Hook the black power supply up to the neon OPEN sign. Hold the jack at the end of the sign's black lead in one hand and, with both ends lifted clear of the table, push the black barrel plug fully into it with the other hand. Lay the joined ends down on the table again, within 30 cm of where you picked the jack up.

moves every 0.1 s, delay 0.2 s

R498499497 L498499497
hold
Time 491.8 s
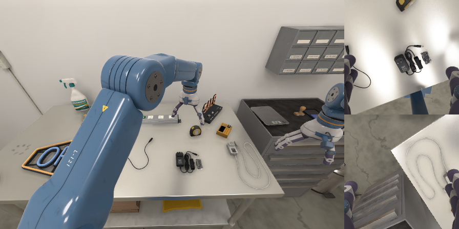C537 R617608329500600500412500547126t500425646i512574647m488574647e578528255 L518608382500600500588500453126t500575645i512426647m488426647e478528308

hold
hold
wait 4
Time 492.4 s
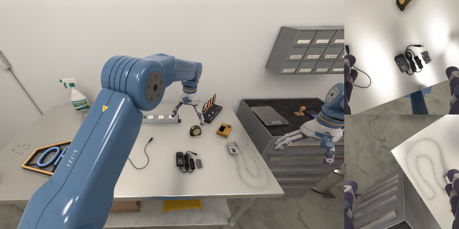C537 R617608329500600500412500547126t500425646i512574647m488574647e578528255 L518608382500600500588500453126t500575645i512426647m488426647e479528308

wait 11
R499496497 L499496497
R499490497e509518517 L499490497e509518517
R499481497e509509517 L499481497e509509517
R498476496e509504517 L498476496e509504517
R497475496e509505517 L497475496e509505517
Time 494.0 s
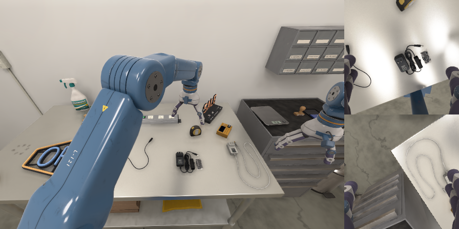C537 R617607329500600500412500547126t500425646i512574647m488574647e578528254 L518607382500600500588500453126t500575645i512426647m488426647e478528307

R497478496e509506517 L497478496e509506517
R498484496e510508518 L498484496e510508518
R498493496e510514519 L498493496e510514519
hold
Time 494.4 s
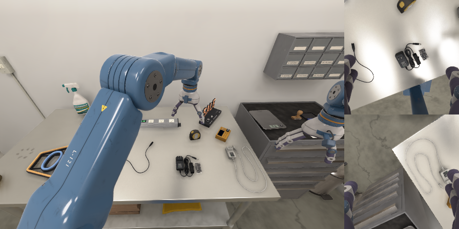C537 R617606329500600500412500547126t500425646i512574647m488574647e578528254 L518606382500600500588500453126t500575645i512426647m488426647e478528307

hold
hold
hold
R490506497499504503500t500504500i500496500m500496500 L493503497t500496500i500505500m500505500
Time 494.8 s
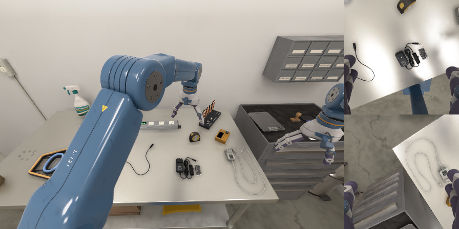C537 R617608329500600500412500547126t500425646i512574647m488574647e578528254 L518608382500600500588500453126t500575645i512426647m488426647e478528307

R483513499499508506500t500512500i500488500m500488500 L488507500t500488500i500512500m500512500
R477519501498511508500 L485510502t500488500i500512500m500512500
R472522503497513510500t500510499i500490499m500490499 L483511502t500490500i500511500m500511500
R470522503497514511500t500507499i500490499m500490499 L482512503t500493500i500511500m500511500
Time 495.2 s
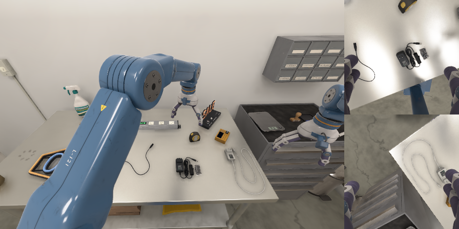C537 R614610330496600500415497552121t500430646i512568647m488568647e577529256 L516609383500600500588500453121t500570646i512432647m488432647e477528308

R469523501497514511500t500506500i500489500m500489500 L480513503t500494500i500511500m500511500
R470521500496514511500t500506500i500488500m500488500 L479514503t500495500i500511500m500511500
R469521499496514511500t500506500i500487497m500487497 L478514504t500494499i500511498m500511498
R470520499495514511500t500507500i500488493m500488493 L478515504t500493500i500511494m500511494
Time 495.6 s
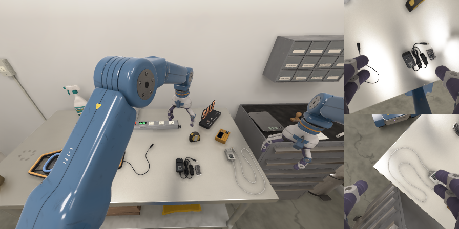C537 R603618333482598498428488568096t500442645i512554646m488554646e576534260 L509614385500600499588500453095t500558646i512446647m488446647e473529310

R470519500495514510500t500508500i500486486m500486486 L479515504t500492499i500512488m500512488
R470518499494514510500t500509499i500488487m500488487 L479515504501499500500t500491499i500512486m500512486
R470518499494514511500t500509495i500489491m500489491 L478516504t500491495i500511490m500511490
R470517498494513511500t500510491i500490496m500490496 L479516503t500491492i500511495m500511495
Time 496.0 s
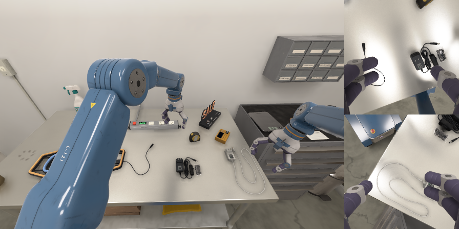C537 R591626335468595498446483582071t500449646i512538639m488538639e575539264 L501621387500600499588500453072t500551646i512461641m488461641e468531314

R470516498493513511500t500510488i500490499m500490499 L479517504t500490488i500510498m500510498
R470515498492514511500t500512489i500495500m500495500 L480517504t500488488i500506499m500506499
R471515498492514510500t500510492i500495500m500495500 L480517504t500490492i500506500m500506500
R471515498492513510500t500508496 L480517503t500493496i500505500m500505500
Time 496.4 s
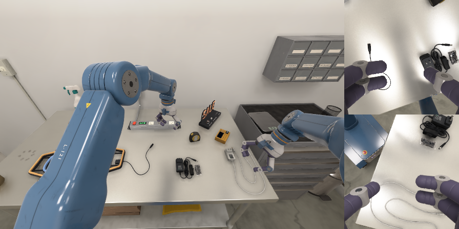C537 R580633338454589498466484593045t500462637i512524631m488524631e574544267 L493629390500600500588500453046t500538638i512475631m488475631e463534318

R472513498492512510500t500506499 L480517503t500495499
R472512497492513511500t500505500 L480518503t500495500
R472512496491513511500t500504500 L481518503t500496500
R473511497491512510500t500506498i500497498m500497498 L482518503t500494498i500503498m500503498
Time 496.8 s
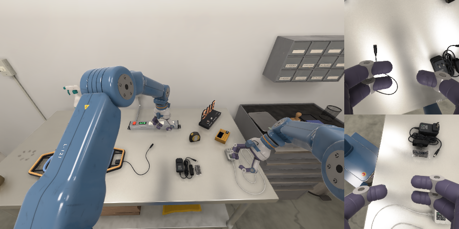C537 R569638340442581499486491599029t500473629i512520630m488520630e573550270 L486636393500600500588500453029t500527629i512481631m488481631e458538321

R474510498490512510500t500501500i500499500m500499500 L482519502t500499500i500501500m500501500
R474508498490512510500t500504499i500496499m500496499 L482519502t500496499i500503499m500503499
R474507498490512510500t500500501i500500501m500500501 L482520502500499501500t500498501i500498501m500498501
R475505499491512510500t500501501i500501501m500501501 L483520502
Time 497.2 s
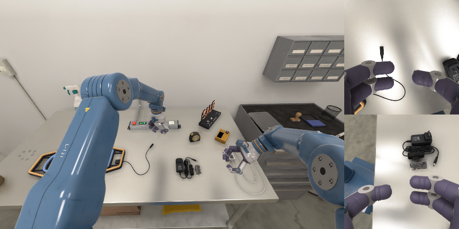C537 R558642342431572501505503600022t500479628i512518630m488518630e571555272 L479645395501600500588499453022t500522628i512483630m488483630e455543324

R475505500490512510500 L484520501t500499501i500498501
R476503500490511510500 L485520501m500499500
R476502500490511511500 L486521500
R477501501490511511500 L487521500
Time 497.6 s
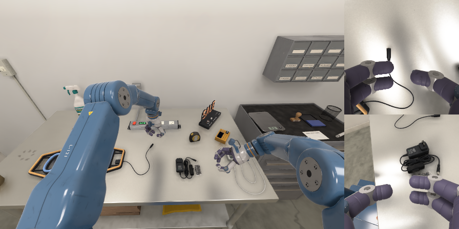C537 R549644344422563505521518596022t500480629i512518631m488518631e569559274 L473654397500600499589500453021t500520629i512482631m488482631e453550327

R477502501489511510500 L487520501
R478503499489510510500 L489518500
R479503498489509510500 L491515498
R482503498491508509500 L492513498
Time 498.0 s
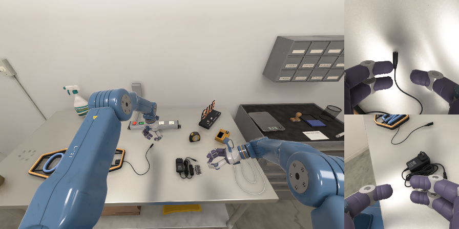C537 R540645347415552510532536588022t500480630i512518631m488518631e567563276 L468664399500600499588500453021t500520630i512482631m488481630e452557330

R486503497493506507500 L492511497
R491502495496504504500 L494507497
hold
L497498496
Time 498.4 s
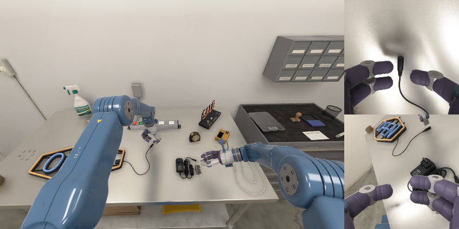C537 R533647349411543514536551578022t500480630i512518631m488518631e566567277 L466671399500600499588500453021t500520630i512482631m488481630e452562331

hold
hold
hold
R497498495 L496498496
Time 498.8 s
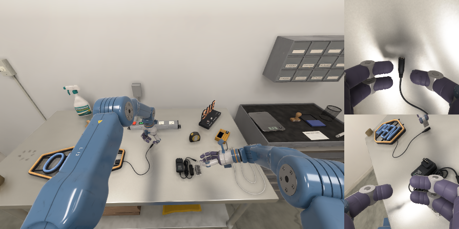C537 R533647349411542515537552577022t500480630i512518631m488518631e565567277 L466671400500600500588500453021t500520630i512482631m488481630e452563331

L496497495
hold
R497498494
hold
hold
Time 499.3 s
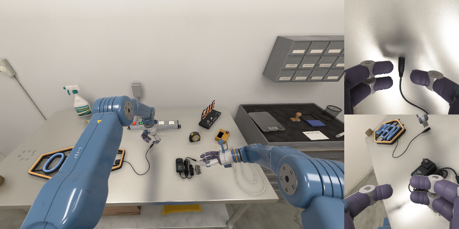C537 R533647349411543515537552577022t500480630i512518631m488518631e565567277 L466671399500600500588500453021t500520630i512482631m488481630e452562331

L496500497
L496502497
L497503496
L497503496
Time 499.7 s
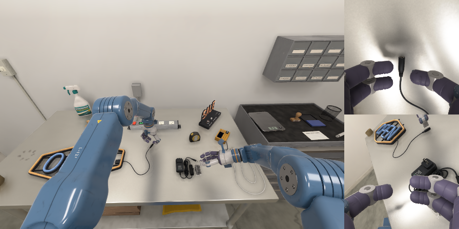C537 R533647348411543515537552577022t500480630i512518631m488518631e565567277 L466671399500600500589500453021t500520630i512482631m488481630e452563331

L497503496500499500500
L496504495
L496504495
L496504495500499501500
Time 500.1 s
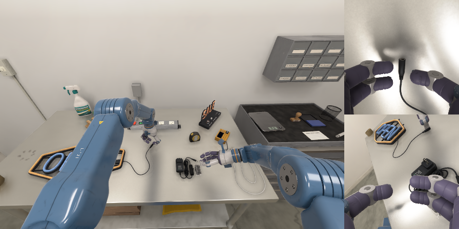C537 R533647348411543515537552577022t500480630i512518631m488518631e565567277 L466673399500600500589500454021t500520630i512482631m488481630e453565331

L497504496
L497504495
L497504495
L496504494
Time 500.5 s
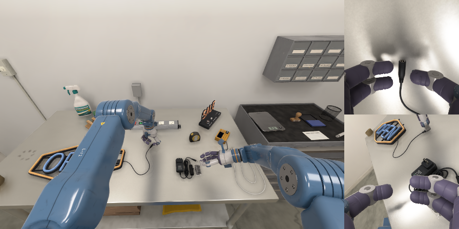C537 R533647348411543515537552577022t500480630i512518631m488518631e565567277 L466676399500600499589500454021t500520630i512482631m488481630e453567332

L496505494
L496505493
L497504493
L497503494
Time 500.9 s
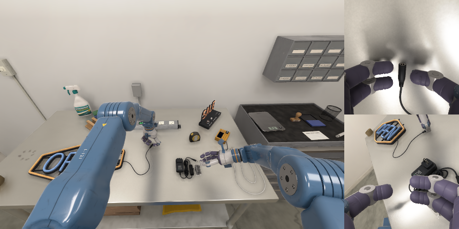C537 R533647348411543515537552577022t500480630i512518631m488518631e565567277 L466678399500600500589500454021t500520630i512482631m488481630e454568332

L497503494
L497503493
L496503492
L496502492
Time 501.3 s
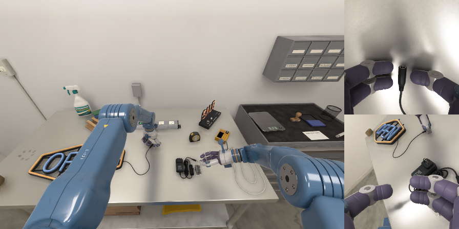C537 R533647348411543515537552577022t500480630i512518631m488518631e565567277 L466680400500600500589500454021t500520630i512482631m488481630e454570332

L497500493
L496500493
hold
L496500492
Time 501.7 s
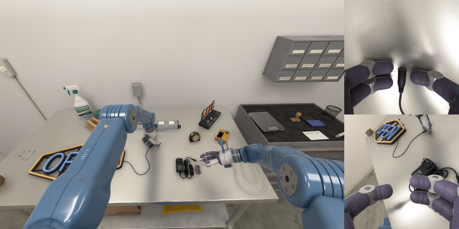C537 R533647348411542515537552577022t500480630i512518631m488518631e565567277 L466680400500600500589500454021t500520629i512482631m488482630e454570332

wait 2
L496500492t500497500i500502500m500502500
L496500491t500495500i500505500m500505500
hold
Lt500496500i500505500m500505500
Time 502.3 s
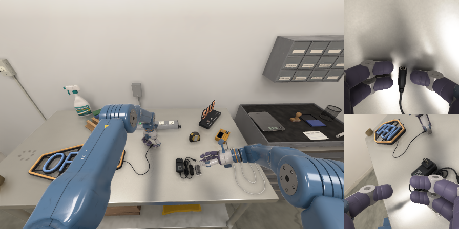C537 R533647348411543515537552577022t500480630i512518631m488518631e565567277 L466680400500600500589500454020t500519629i512482631m488482630e454570332

L496500493t500497500i500505500m500505500
Lt500497500i500505500m500505500
Lt500499500i500505500m500505500
Lt500498498i500502499m500502499
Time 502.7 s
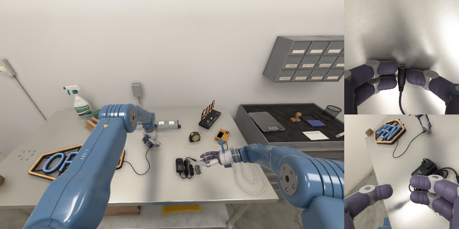C537 R533647348411543515537552577022t500480630i512518631m488518631e565567277 L466680399500600500589500454009t500514630i512488631m488488630e454570332

Lt500491494i500507496m500506496
Lt500485489i500511492m500511492
Lt500484489i500513492m500512492
Lt500484490i500514492m500514492
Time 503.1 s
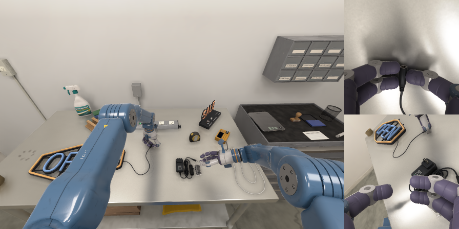C537 R533647348411543515537552577022t500480630i512518631m488518631e565567277 L466680399500600500589500454006t500513629i512490630m488490630e454570332

R495500495498501502500 L496496493
R491502496495503504500 L496490494m500513493
R486504497493505507500 L497483495500499500500
R483505498491507508500 L499481493
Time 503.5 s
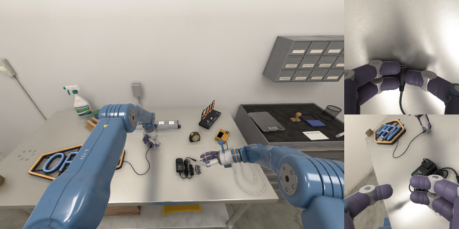C537 R532647349410542515537553576022t500480630i512518631m488518631e565567277 L466680399500600500589500454003t500511628i512491630m488491630e454569332

R482506498489508509500 L502480490
R482505498489508510500 L504480488499498500500
R483504498489507511500 L507482486499497499500
R483504498489507511500 L511486484499497498500
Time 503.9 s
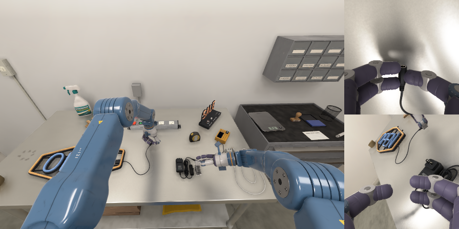C537 R527650349408534518538566565022t500480630i512518631m488518631e564572278 L467673398501600500589500455003t500511629i512491630m488491630e452563331

R483505498489507510500 L514489482499497498500
R484504498489507510500 L516491481499497498500
R484504498488507510500 L516492480499497498500
R485504497488507510500 L516492481499496498500
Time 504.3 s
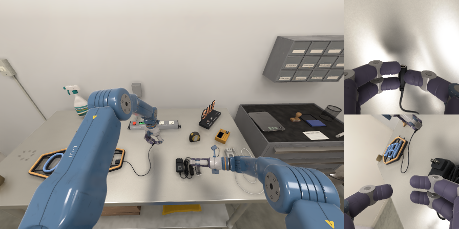C537 R521652350406524523532581549022t500480630i512518631m488518631e562578279 L472667393503600499591496458003t500511629i512491630m488491630e452555329

R485504497488507511500 L517492481499496498500
R485505497489507511500 L517492481499497498500
R486504497489506510500 L517493480499497497500
R487504497489506510500 L517492481499496497500
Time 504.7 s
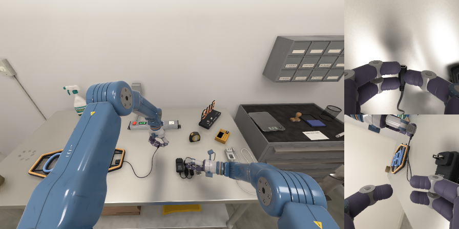C537 R515655351406514530523592530022t500480630i512518631m488518631e560583279 L481664386507600498592493462003t500511629i512491630m488491630e455548326

R488503497490506510500 L519492479498496497500
R489502497491505508500 L525491475498496497500
R493500497494503505500 L529493473499497498500
L532496474
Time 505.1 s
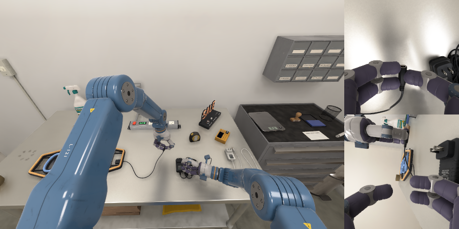C537 R510658352407506537511599513022t500480630i512518631m488518631e557588279 L490661378511599497594488467003t500511629i512491630m488491630e459543324

R498497496500500501500 L532498475
L529499478
L524499480
L519499482
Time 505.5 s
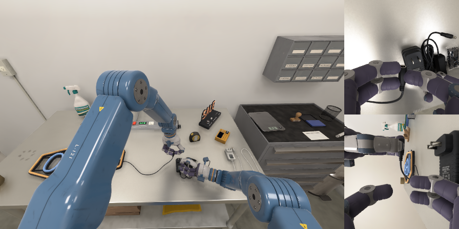C537 R509659352408504539507599507022t500480630i512518631m488518631e556589279 L503660367512599496594487469003t500511629i512491630m488491630e470538319

L513499484
L506499486
L501499490
L499499495500500499500
